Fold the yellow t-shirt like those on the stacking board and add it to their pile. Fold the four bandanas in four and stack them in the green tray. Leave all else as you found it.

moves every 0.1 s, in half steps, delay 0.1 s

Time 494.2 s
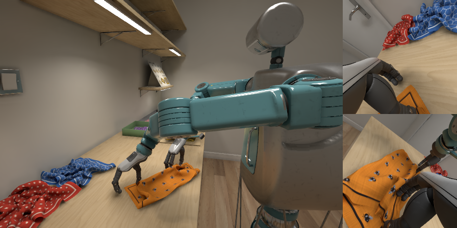C513 R504608430499600498432498426056t515509624i521580625m504580625e548525507 L457607392499600498580502560063t515492624i521414625m504414625e502528346

Rt500501501
R500504500t500504500i500498500m500499500
R500502500t500509500i499495500m500497500 L500500500
R500494500t501514498i499492499m500496499 L500490500
R500482500t501514498i500493499m500496499 L500478500
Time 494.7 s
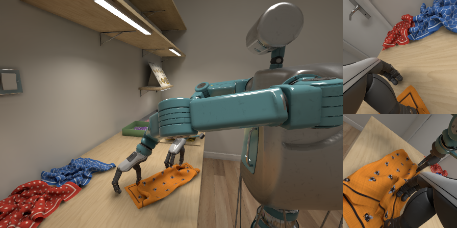C513 R505608431499600498432498426053t515511625i521578625m504579625e548525507 L457607392499600498580502560064t515492624i521414625m504414625e502528346

R498462500t500508499i500494499m500496499 L500462500
R500450500500502500500t499498501i500500501m500499501 L500452498500502500500t500496500i500504500m500503500
R500454498500512500500t499497501i500501501m500501501 L500454500500512500500t500491500i500509500m500508500
R500466500500526500500t500502500i500498500m500499500 L500466500500522500500t500488500i500512500m500512500
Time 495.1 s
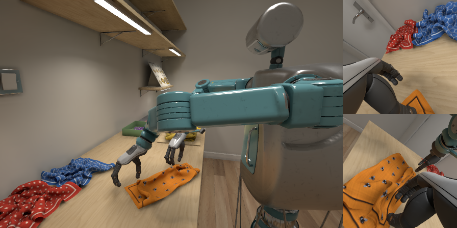C513 R504600431498600498431498427037t515522624i521572625m504575625e548520508 L457598391498600499581502558061t515491624i521416625m504415625e501524343

R502476500500534500500t500499500i500501500m500498500 L500478500500528500500t500498500i500501500m500501500
R502480500500538500500 L502484499500530500500t501494500i500503500m500501500e496476472
R502484500500538500500 L500486500500532500500t500498500i500503500m500504500
R504484501500538500500e495512495 L500486500500532500500t500496500m500505500
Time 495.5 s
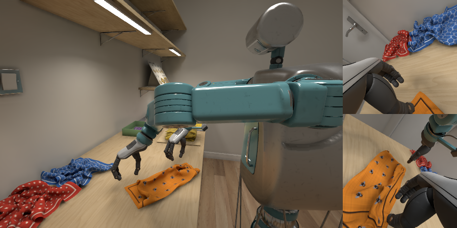C513 R505595431498600498416498446037t515521624i521573625m504574625e550523510 L458594391498600499591503541047t515483624i521423625m504421626e500519338

R506486501500538500500e492510492 L500488498500532500500t500501500i499500500m500502500
R506486501502538500500e488510489 L502488499500532500500t500494499i500503499m500501499
R508488502502538500500e487512487 L502488500500532500500t500499500i500501500m500502500
R508490502500538500500e486512482 L500490500500532500500t500496500i500503500m500502500
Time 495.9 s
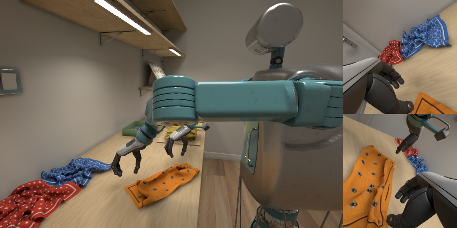C513 R506592431498600499404498471038t515521624i521573625m504573625e549525508 L458591391497600499598503519039t515479624i521426625m504425625e500515331

R509490504500538500500e484512482 L500492500500532500500t501493499i500505500m500504500
R509492504500538500500e482512479 L500492498500532500500t500501500i500499500m500501500
R511492505500538500500e481512477 L502494499500532498500i500498500
R512492503502538500500 L502492499500532498500m500498500
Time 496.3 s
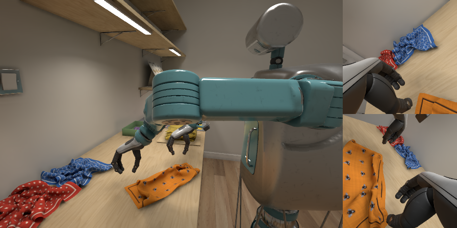C513 R508590432498600500400498499038t515521624i521573625m504573625e546528505 L458589391497600500600503495033t515476624i521429625m504428625e501513325

R514494503502538500500 L502494499500532500500m500499500
R513494505500538500500 L502494499502532500500
R515494506500538500500 L502496499502532500500
R515494506500538500500 L500494498500532500500
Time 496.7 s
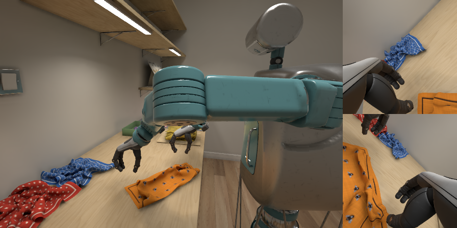C513 R511588433497600500404497526038t515521624i521573625m504573625e542531500 L458588391497600501596503472038t515480624i521427625m504427625e502512319

R515496506500538498500e483512469 L502496499500532500500e506486483
R515498506500538498500e481500469 L502496499500532500500
R517498506502538500500e479492468 L502498499500532500500
R519498507502538500500e478490470 L502498499500532500500
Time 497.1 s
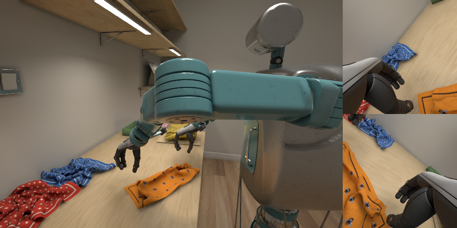C513 R514587434498600501415498552038t515520624i521573625m504573625e539533494 L459587391497600501587503450038t515480624i521427625m504427625e503509315

R519498507500538500500e478480472 L502498499500532498500
R519498507500538500500e476468472 L502498499500530498500
R517500508500534500500e479464475 L502500499500528500500
R515500508500528498500e484470480 L502500499500524500500
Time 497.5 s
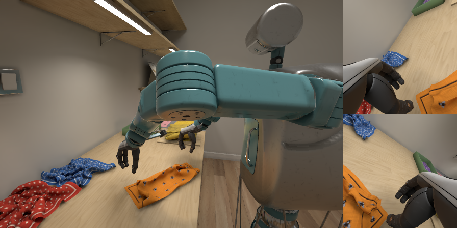C513 R518587436498600502432497573038t515520624i521573625m504573625e534529488 L460587391498600502574502432038t515480624i521427625m504427625e504507313

R511500505500522498500e489480485 L500500498502518500500
R508500502500514500500e493488488 L500500500502512500500e502508492
R504500501500508500500e496494493
hold
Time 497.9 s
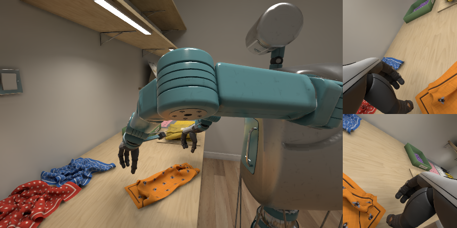C513 R520587437498600502442497582038t515520624i521573625m504573625e532525485 L460587390498600503565503424038t515480624i521427625m504427625e504506312

hold
hold
hold
R500508498500498500500t500498500i500502500m500501500 L502510499498500500500t500502500i500499500m500498500
R499520498e497496493 L504522499
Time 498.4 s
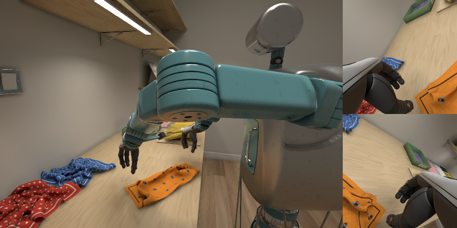C513 R520587437499600502443498582038t515520624i521573625m504573625e531524484 L460587390498600503565503424038t515480624i521427625m504427625e504507312

R497534495500496500500i500501500e493492486 L506536501
R495542495500496500500m500501500e495502486 L506546501
R495550495500496500500e498520491 L504552501
R497550497500496500500e500524492 L502552500
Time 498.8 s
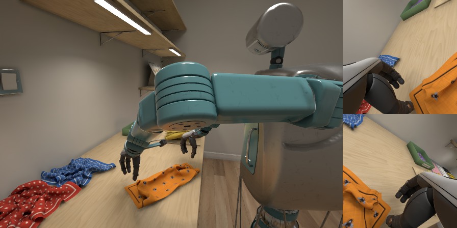C513 R519595436499600502441497581041t515519624i521575625m504575625e531524482 L461595390498600502565502424041t515481624i521426625m504425625e504511313

R499552498500496500500 L502552500
R500548500 L502550500
R500540500 L500540500498500500500
R500528500 L500528500
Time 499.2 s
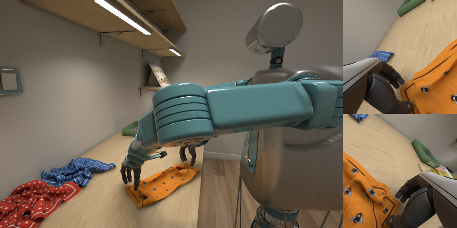C513 R519605435499600502439497579041t515519624i521575625m504575625e531530480 L461605390499600502565502424041t515481624i521426625m504425625e503519315

R500514500 L500514500
hold
hold
hold
R500502500 L500502500
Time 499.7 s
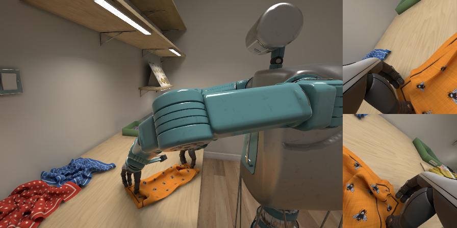C513 R519608435499600502439497579041t515519624i521575625m504575625e531532480 L461608390499600501565502424041t515481624i521426625m504425625e503521316

R500504500 L500506500
R500508500 L500508500
R500508500 L500510500
R500510500 L500512500
